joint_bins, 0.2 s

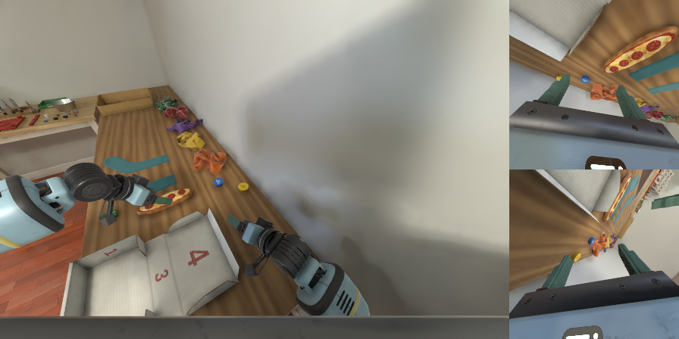R joints 20 12 -44 118 6 -52 63, 419 41 139, 68 59 -44, -15 69 70, 85. L joints 64 70 -62 112 68 -55 13, 495 328 184, 50 -25 -83, 49 87 3, 85. Torso joints 505. Base. Head 0 41. Camera 115 0 638, 75 0 -66, 0 -100 0

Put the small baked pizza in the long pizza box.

128 128 128 129 128 128 128 197 128 128 128 129 127 128 129 197 128 142 127 108 128 128
